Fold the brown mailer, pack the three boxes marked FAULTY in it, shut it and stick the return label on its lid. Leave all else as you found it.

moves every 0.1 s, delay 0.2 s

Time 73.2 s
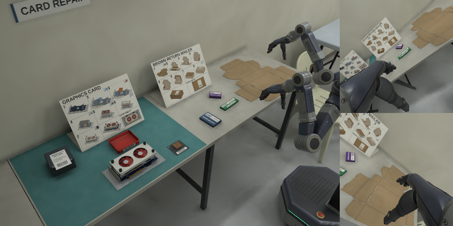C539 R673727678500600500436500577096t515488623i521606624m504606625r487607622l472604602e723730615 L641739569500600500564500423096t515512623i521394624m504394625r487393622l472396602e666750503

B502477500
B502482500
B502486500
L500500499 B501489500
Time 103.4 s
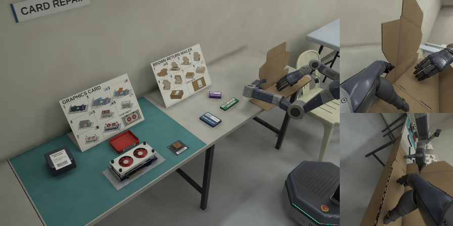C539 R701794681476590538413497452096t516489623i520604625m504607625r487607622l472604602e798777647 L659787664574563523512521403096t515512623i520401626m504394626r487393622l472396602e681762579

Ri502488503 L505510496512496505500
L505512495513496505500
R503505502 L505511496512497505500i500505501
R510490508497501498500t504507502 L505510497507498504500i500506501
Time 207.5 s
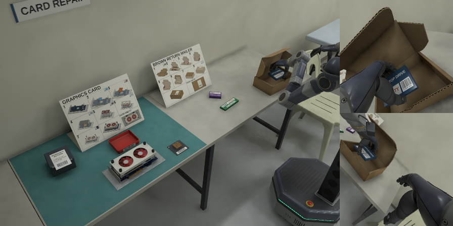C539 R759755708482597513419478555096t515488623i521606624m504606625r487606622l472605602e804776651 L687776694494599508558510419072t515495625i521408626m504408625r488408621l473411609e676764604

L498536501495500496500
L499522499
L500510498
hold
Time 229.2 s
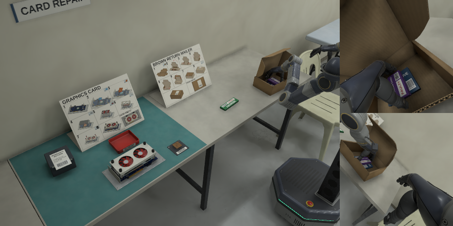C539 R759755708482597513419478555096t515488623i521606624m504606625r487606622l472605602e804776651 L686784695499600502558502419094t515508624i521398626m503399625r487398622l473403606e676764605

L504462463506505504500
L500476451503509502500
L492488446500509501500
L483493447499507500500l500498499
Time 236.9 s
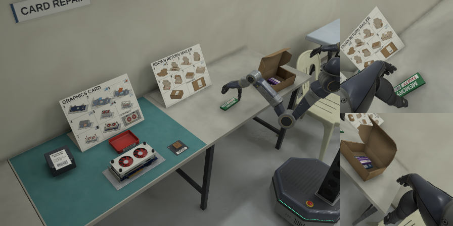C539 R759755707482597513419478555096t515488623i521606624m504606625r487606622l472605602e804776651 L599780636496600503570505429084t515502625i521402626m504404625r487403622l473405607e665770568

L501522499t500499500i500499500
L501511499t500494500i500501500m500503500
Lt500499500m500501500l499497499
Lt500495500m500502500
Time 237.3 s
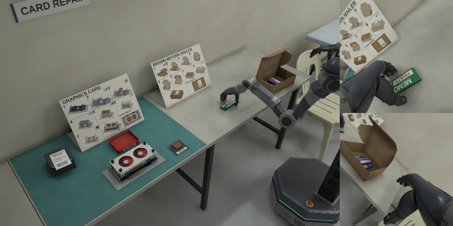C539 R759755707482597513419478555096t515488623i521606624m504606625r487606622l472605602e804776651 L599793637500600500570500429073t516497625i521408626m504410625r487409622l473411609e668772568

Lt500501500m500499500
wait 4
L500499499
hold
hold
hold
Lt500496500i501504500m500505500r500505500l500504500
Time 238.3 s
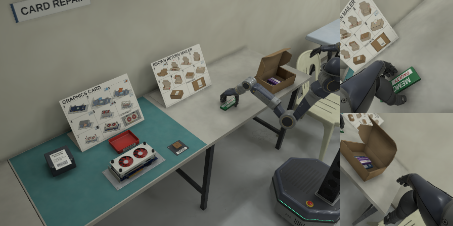C539 R758755707482597513419478555096t515488623i521606624m504606625r487606622l472605602e804776651 L599793637500600500570500429069t515495625i520410626m504411625r487410622l473410609e668772568

Ll500504500
Lt500496500i500504500m500505500r500505500l499502500
Lt500496500i500504500m500505500r500505500l499498499
Lt500496500i500504500m500505500r500505500l499497498
Lt499496500i500504500m500505500r500505500l499497498
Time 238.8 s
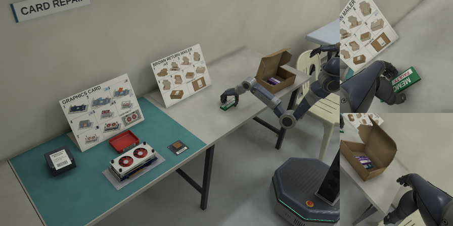C539 R758755707482597513419478555096t515488623i521606624m504606625r487606622l472605602e804776651 L599793637500600500570500429059t516490625i521416626m504417626r487416622l473418611e668772568

Lt499496500i500505500m500505500r500505500l499492498
Lt500496500i500505500m500505500r500505500
Lt500496500i500505500m500505500r500505500
Lt500496500i500506500m500505500r500505500
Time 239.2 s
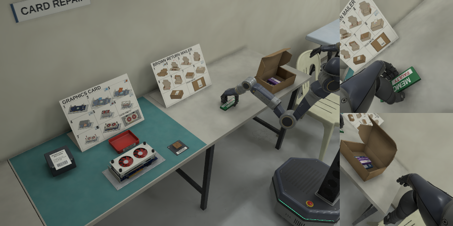C539 R758755707482597513419478555096t515488623i521606624m504606625r487606622l472605602e804776651 L599793637500600500570500429049t515486625i521421626m504423626r488422622l473414610e668772568

Lt500496500i500506500m500506500r500505500
Lt500501500i500506500m500501500r500505500
Lt500498499i500502499m500502499r500506500
Lt501485497i500506498m500504498r500502499
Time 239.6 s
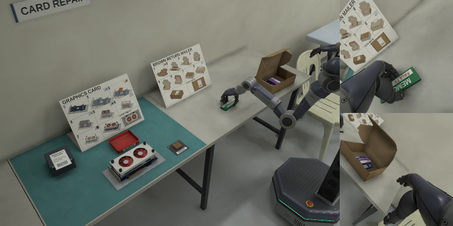C539 R758755707482597513419478555096t515488623i521606624m504606625r487606622l472605602e804776651 L599793637500600500570500429041t515484625i521427626m504428626r487428622l472410609e668772568

Lt502473494i499510497m500507498r500503499l500501500
Lt502469492i499514497m500508498r500504499
L503490499501500500500r500503499l500501500
L508467498503500502500t501472493i500515497r501504499l500502501
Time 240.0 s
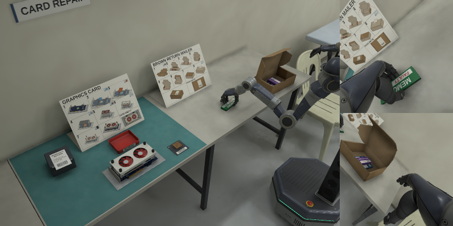C539 R758755707482597513419478555096t515488623i521606624m504606625r487606622l472605602e804776651 L599793637500600500570500429038t516482624i521428625m504428625r487429622l472411609e668772568

L515449497504500504500t500472493i500516496m500509497
L526447496505501506500
L538455494506503506500l500499500
L548468492505505504500
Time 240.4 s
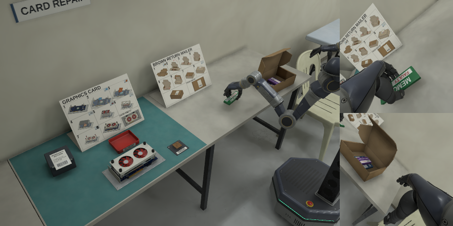C539 R758755707482597513419478555096t515488623i521606624m504606625r487606622l472605602e804776651 L605775636494600506570509429038t516481624i521428625m504429625r488429622l472413610e668772568

L555480491503507502500
L559488492501508501500e524510494
L560493497500508500500e524508495
L559496505500508499500
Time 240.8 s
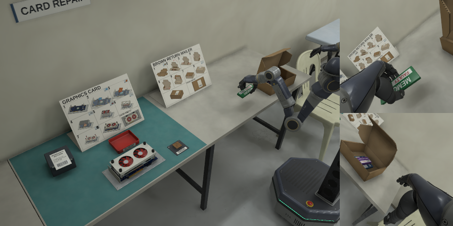C539 R759755707482597513419478555096t515488623i521606624m504606625r487606622l472605602e804776651 L625765633489599512563516424038t516481624i521428625m504429625r488429622l472412610e676775566

L558497515500507499500t499472492
L555499523500505500500
L553500528500504500500
L552501531501504500500
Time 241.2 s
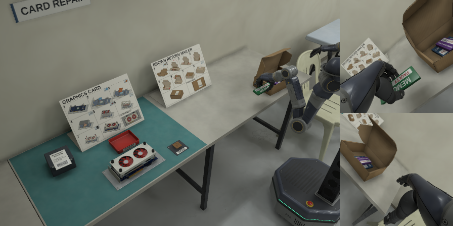C539 R759755707482597513419478555096t515488623i521606624m504606625r487606622l472605602e804776651 L654763639490599513555517418038t516481624i521428625m504428625r488429622l472412610e686779567

L550501532501504500500
L550501532500503499500
L542500526501503499500e482492526
L522499513501502500500e490495514
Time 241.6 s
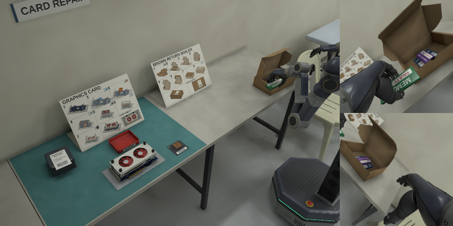C539 R759755707482597513419478555096t515488623i521606624m504606625r487606622l472605602e804776651 L676764654491599514550517415038t515482624i521428625m504428625r488429622l472412610e682777575

L506499502
hold
hold
L499500499
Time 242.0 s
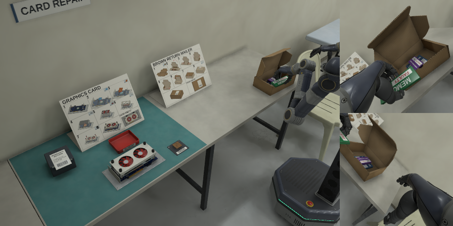C539 R759755707482597513419478555096t515488623i521606624m504606625r487606622l472605602e804776651 L682764658491598515549518415038t515482624i521428625m504428625r488429622l472412610e679776579

Lt499472492m501509497
hold
hold
hold
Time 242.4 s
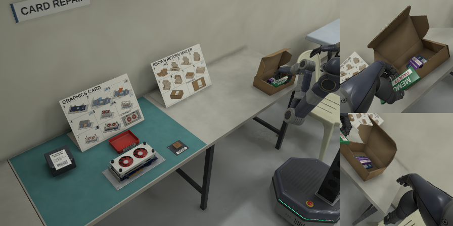C539 R759755707482597513419478555096t515488623i521606624m504606625r487606622l472605602e804776651 L682764658491598515549517414038t515482624i521428625m504428625r488429622l472412610e680776579

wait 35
L509500520501499501500
L518502542502498501500
L518503551501497501500
L513504552501496500500
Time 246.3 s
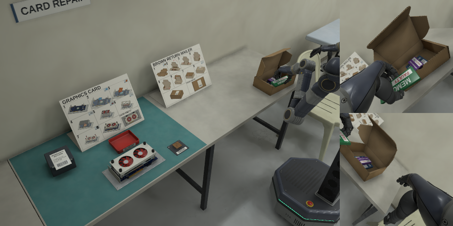C539 R759755707482597513419478555096t515488623i521606624m504606625r487606622l472605602e804776651 L685764664490598516549519415038t515482624i521428625m504428625r488429622l472412610e677773586

L504509551500495499500
L496516547497495497500
L492529535491496493500
L492540521487498490500e499491513
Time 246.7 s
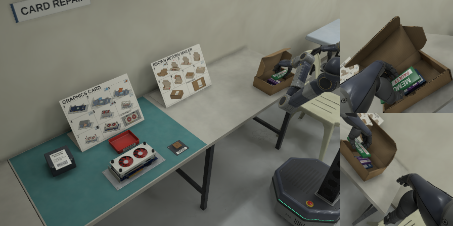C539 R759755708482597513419478555096t515488623i521606624m504606625r487606622l472605602e804776651 L688768687490599514555517418038t515482624i521428625m504428625r488429622l472412610e675765603

L495535509492499493500
L497522501
L500511498
hold
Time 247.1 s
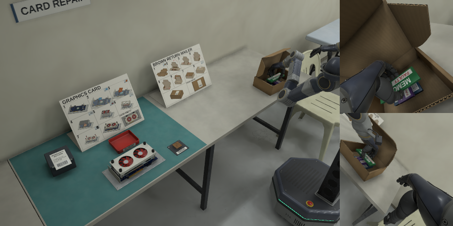C539 R759755708482597513419478555096t515488623i521606624m504606625r487606622l472605602e804776651 L686782695500600500558500419038t515482624i521428625m504428625r488429622l472412610e676763606

L499500499500500500500
hold
Lt500476494i500512497m500508497r500504499
Lt500490498i500505499m500503499r500502500
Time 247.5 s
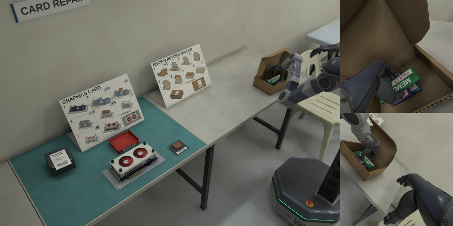C539 R759755707482597513419478555096t515488623i521606624m504606625r487606622l472605602e804776651 L686784695500600500558500419038t515482624i521428625m504428625r488429622l472412610e676764605

Lt500501500i500499500m500499500r500499500
Lt500501500i500498500m500498500r500498500l500498499
Lt500502500i500497500m500497500r500497500l500497499
Lt500503500i500496500m500496500r500496500l500495498
Lt500508500i500491500m500491500r500489500l499490496
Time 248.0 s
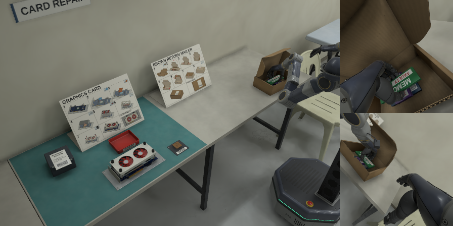C539 R759755707482597513419478555096t515488623i521606624m504606625r487606622l472605602e804776651 L686784695500600500558500419043t515484624i521426625m504426625r487427622l473413610e676764605

Lt500505500m500492500l499492497
Ll499495498
Ll500499500
L500498498l500503501
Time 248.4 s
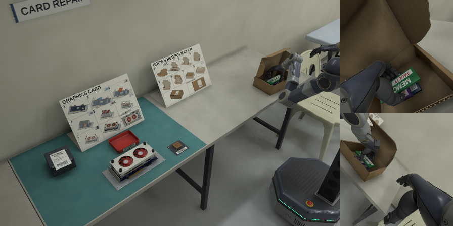C539 R759755707482597513419478555096t515488623i521606624m504606625r487606622l472605602e804776651 L686784695500600500558500419057t515490624i521418625m504418625r487418622l473406608e676764605

L503481495503500502500l500504501
L505460491507500505500l500505502
L506455479508502505500l500504501
L505462466506505504500
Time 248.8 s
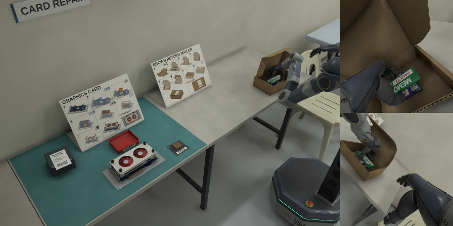C539 R759755708482597513419478555096t515488623i521606624m504606625r487606622l472605602e804776651 L687778694497600503558504419058t515490624i521417625m504417625r487416622l472409608e675763606

L501474456503508503500l500501500e493510477
L497485449501509501500l500501500e494514468
L489490448500510500500
L480491451499511500500
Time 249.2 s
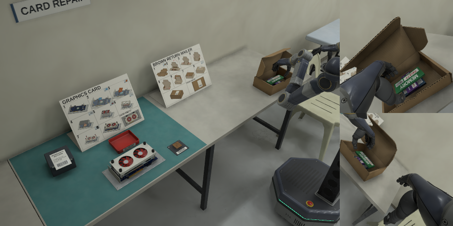C539 R759755707481597513419478555096t515488623i521606624m504606625r487606622l472605602e804776651 L688764682492599512552514416058t515490624i521417625m504417625r487416622l472413609e674766600

L471492457498510499500
L463493462497510499500
L459492465498509500500
L459492466499509500500
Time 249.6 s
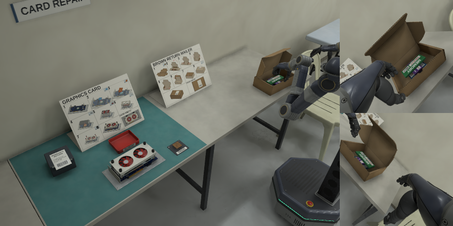C539 R759755707481597513419478555096t515488623i521606624m504606625r487606622l472605602e804776651 L678760659495599513537513408058t515490624i521417625m504417625r487416622l473414609e674773580

L459492466498509499500
L460492466498508499500e486495484
L473494477499506500500
hold
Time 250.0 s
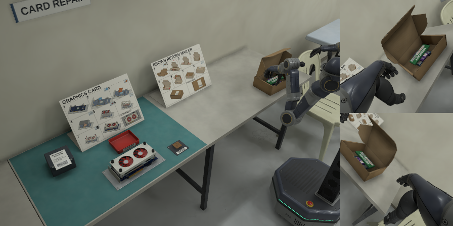C539 R759755707482597513419478555096t515488623i521606624m504606625r487606622l472605602e804776651 L661757646497599511525511404058t515490624i521417625m504417625r487416622l473414609e672773574

hold
hold
hold
hold
